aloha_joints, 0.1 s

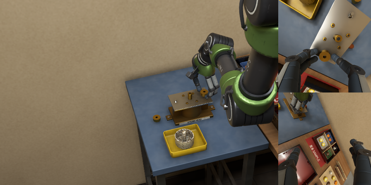R joints -26 19 100 20 -114 28, 583 69 311, 58 33 -75, 81 -11 58, 126, tips 0 -75 146, 12 74 147, -12 74 147. L joints 8 14 75 -25 -58 -137, 594 327 97, -2 -2 -100, 74 68 -3, 34, tips 0 26 146, 12 -25 147, -12 -25 147. Torso joints 833. Base. Camera -458 371 965, 76 15 -63, 10 -99 -11
[0.133, 0.243, 1.302, -0.433, -1.013, -2.399, 0.27, 0.000, 0.026, 0.146, 0.012, -0.025, 0.147, -0.012, -0.025, 0.147, -0.453, 0.337, 1.752, 0.356, -1.988, 0.492, 1.00, 0.000, -0.075, 0.146, 0.012, 0.074, 0.147, -0.012, 0.074, 0.147, 0.833, 0.000, 0.000, 0.000]

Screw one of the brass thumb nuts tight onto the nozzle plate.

[0.086, 0.337, 1.174, -0.655, -1.327, -1.778, 0.27, 0.000, 0.026, 0.146, 0.012, -0.025, 0.146, -0.012, -0.025, 0.146, -0.453, 0.338, 1.750, 0.356, -1.987, 0.492, 1.00, 0.000, -0.075, 0.146, 0.012, 0.074, 0.147, -0.012, 0.074, 0.147, 0.833, 0.000, 0.000, 0.000]
